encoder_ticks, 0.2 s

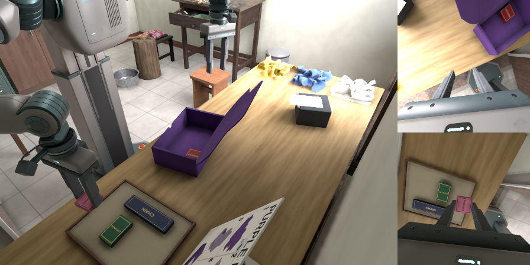R joints 53 75 -61 113 -102 86 -60, 486 -474 90, 1 -1 -100, -99 -11 -1, 48. L joints 98 44 -103 123 91 -75 57, 504 163 178, 1 -11 -99, -38 -92 9, 56. Torso joints 736. Base. Camera 950 -649 617, -43 64 -63, 85 53 -4
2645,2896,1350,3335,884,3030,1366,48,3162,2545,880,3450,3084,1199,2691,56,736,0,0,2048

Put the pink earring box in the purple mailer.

2683,2839,1348,3392,885,3094,1469,38,3162,2545,880,3449,3086,1199,2689,56,735,0,0,2048
